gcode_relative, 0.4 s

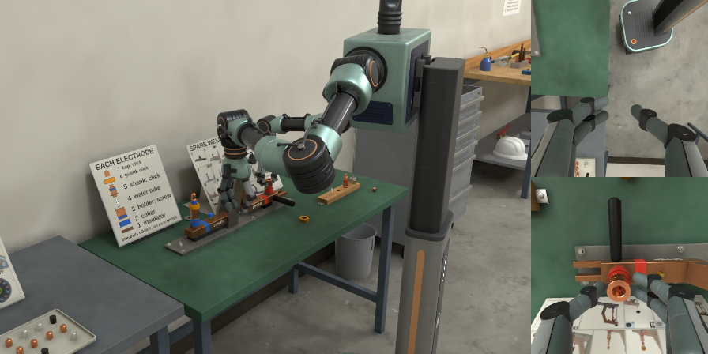R 575 -304 111, -1 0 -100, 23 97 0, 36, tips 0 -27 145, 12 26 147, -12 27 146. L 344 364 314, -1 -2 -100, -97 25 1, 29, tips 0 24 145, 12 -22 146, -12 -22 146. Base. Camera -341 1586 940, 41 -84 -36, -90 -44 -1

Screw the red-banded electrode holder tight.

T1 G91 G1 X0.4 Y0.6 Z0.1 A0.1 B-0.2 C49.4 S36.5
T2 G91 G1 X0.0 Y0.0 Z0.0 A0.0 B0.0 C0.0 S29.2
